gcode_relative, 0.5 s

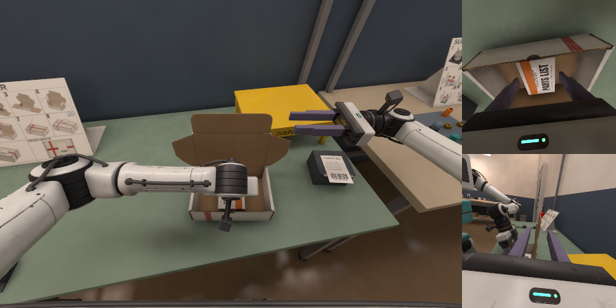R 515 -175 271, 1 100 0, 100 -1 -2, 45. L 431 -2 50, 40 0 -91, 1 100 0, 106. Base. Head 0 50. Camera 147 0 579, 64 0 -76, 0 -100 0

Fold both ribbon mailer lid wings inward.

T2 G91 G1 X0.8 Y0.8 Z61.5 A-0.1 B-0.1 C0.4 S66.0
